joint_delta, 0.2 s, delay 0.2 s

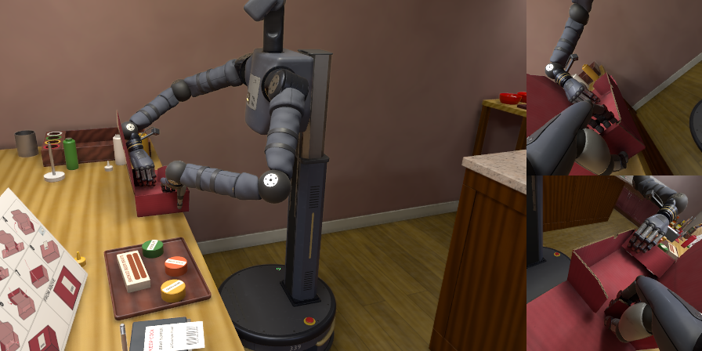R joints 66 36 -93 72 119 -65 -81, 488 -138 797, -13 -1 -99, -27 96 2, 0, tips 16 37 124, 21 53 126, 4 51 124, -12 47 121, -27 49 109. L joints 22 43 -42 104 89 -60 -61, 411 102 819, 1 -25 -97, -1 97 -25, 49, tips 15 -20 124, 21 -83 125, 4 -84 125, -12 -83 122, -28 -82 109. Torso joints 715. Base. Camera 554 1522 1480, -28 -88 -37, -96 29 2

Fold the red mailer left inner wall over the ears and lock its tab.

R492494497484500497489499t499503499i499495498m500501501r499499500l500501500 L498504503494506498491490t500495499i500507499m500505499r500501500l500505500
